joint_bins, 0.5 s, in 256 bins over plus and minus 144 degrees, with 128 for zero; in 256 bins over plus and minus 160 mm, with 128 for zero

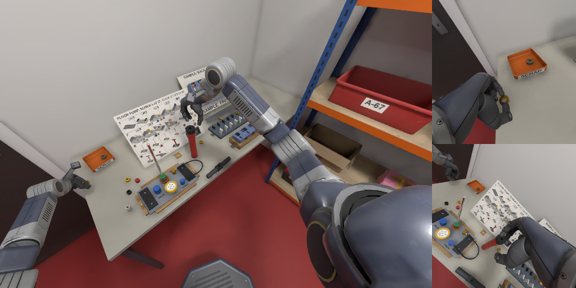R joints 24 69 -49 78 56 -85 0, 605 -94 1098, 0 0 -100, 80 60 0, 39, tips 15 20 125, 24 74 125, 6 73 125, -10 40 66, -21 39 60. L joints 47 50 -59 39 40 -34 35, 657 443 808, 22 -26 -94, -77 -63 0, 9, tips 18 -29 107, 18 -63 108, 6 -44 69, -10 -40 61, -21 -39 55. Torso joints 638. Base. Camera 110 -23 1498, 64 -21 -74, -31 -95 0

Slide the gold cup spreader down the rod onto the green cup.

128 128 128 128 128 128 128 103 128 128 128 128 128 128 128 128 128 128 128 128 128 128 128 135 128 125 150 128 114 129 0 128 128 128 129 129 128 128 128 124 128 127 126 127 127 125 128 128 128 128
